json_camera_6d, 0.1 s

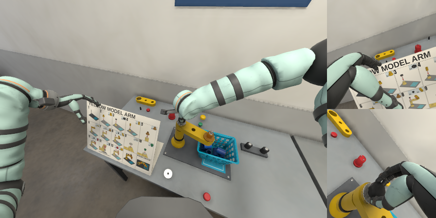R 88 47 528, 0 72 69, 26 -67 70, 28, tips 9 19 104, 20 59 105, 6 61 105. L -297 13 449, 42 68 60, -11 69 -71, 81, tips 13 10 103, 18 -89 104, 3 -90 105. Base. Head 2 40. Camera 631, 0 -72 -70
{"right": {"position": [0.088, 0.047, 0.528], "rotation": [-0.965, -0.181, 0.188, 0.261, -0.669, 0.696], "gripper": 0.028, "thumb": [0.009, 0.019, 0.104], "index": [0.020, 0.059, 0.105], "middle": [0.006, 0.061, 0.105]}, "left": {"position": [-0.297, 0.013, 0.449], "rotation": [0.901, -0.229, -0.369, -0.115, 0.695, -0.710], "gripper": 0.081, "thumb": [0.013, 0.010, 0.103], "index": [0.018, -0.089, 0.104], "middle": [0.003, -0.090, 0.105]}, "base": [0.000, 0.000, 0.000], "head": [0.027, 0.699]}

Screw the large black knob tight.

{"right": {"position": [0.088, 0.047, 0.528], "rotation": [-0.985, -0.118, 0.125, 0.172, -0.682, 0.711], "gripper": 0.014, "thumb": [0.016, 0.031, 0.101], "index": [0.019, 0.054, 0.104], "middle": [0.005, 0.055, 0.103]}, "left": {"position": [-0.297, 0.013, 0.449], "rotation": [0.901, -0.229, -0.370, -0.115, 0.695, -0.710], "gripper": 0.081, "thumb": [0.013, 0.010, 0.103], "index": [0.018, -0.089, 0.104], "middle": [0.003, -0.090, 0.105]}, "base": [0.000, 0.000, 0.000], "head": [0.028, 0.699]}
